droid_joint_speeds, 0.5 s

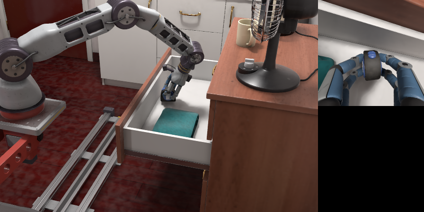R joints 51 68 63 22 69 -77, 794 -447 59, 8 45 -89, 96 21 19, 26, tips 18 -20 146, 18 21 146, -18 21 145, -18 -21 146. Torso joints 200. Camera -697 -820 916, 82 23 -52, 28 -96 1

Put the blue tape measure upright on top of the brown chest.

[0.03, -0.27, 0.05, -0.09, 0.02, 0.59, 0.91, 0.000, 0.000, 0.000, 0.000, 0.001, 0.003, 0.000, 0.001, 0.002, 0.000, 0.000, 0.000, 0.000]
